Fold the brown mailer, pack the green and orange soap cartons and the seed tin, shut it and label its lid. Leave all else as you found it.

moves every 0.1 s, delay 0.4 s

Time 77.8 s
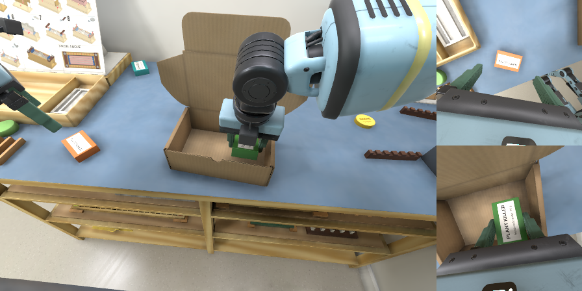C548 R515588324504597524598500480056e584516288 L406567330514598516576500435110e360529256

R500507500500500500509
R500504500
R500501500
hold
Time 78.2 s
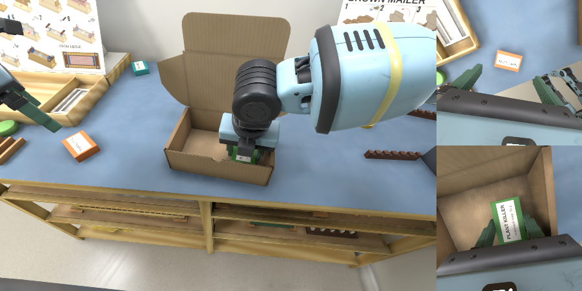C548 R515594324504597524598501480056e584519290 L406567330514598516576500435110e360529256

hold
R500485500 L501513502500501500500
R500469500 L502527505501501499500
R500455499e502476491 L503540506
R502449497e504472488 L504547507502501499500
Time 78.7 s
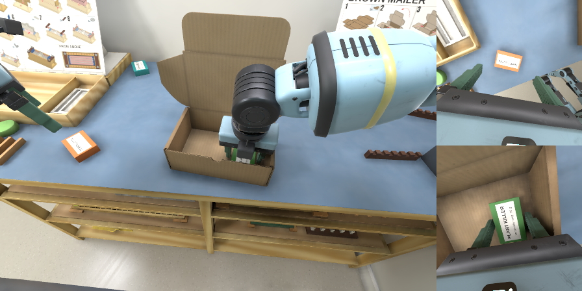C548 R515595324504597524598501480065e584520290 L407567330514598516576500435110e360529256

R516455497 L504545506
R533468498500500500503 L503538504
R547484499 L503527503
R555496499e545503477 L502518502500500500473
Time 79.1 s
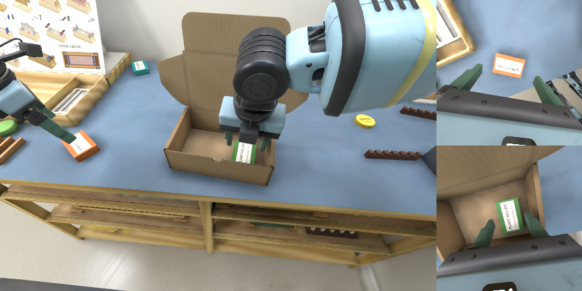C548 R515577323504597524598501480065e586511286 L408583332516597517575500434110e359533256

R558501499e545506474 L500509501
R558500500500500499504e543509472
R556501507e536512475
R554501516e528512479
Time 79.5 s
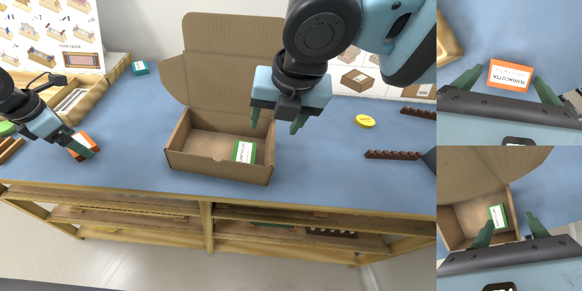C548 R533569322504597524598501480068e602509277 L409596334516597518575500434109e360536258

R552501524e521511484
R551501528500500500504e515511489
R550501529e511510492
R550501529e508510495
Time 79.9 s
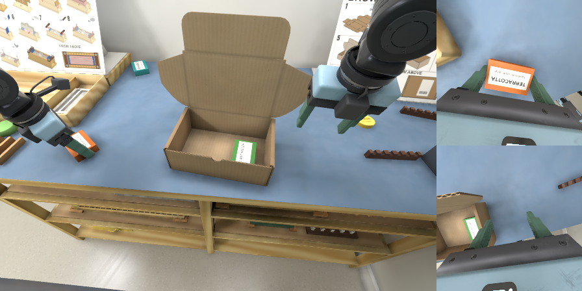C548 R558569326504597524598501480072e618514267 L409596334516597518575500434085e360536258

R550501529e505507497
R549500529501501499503
R548500528
R545501526
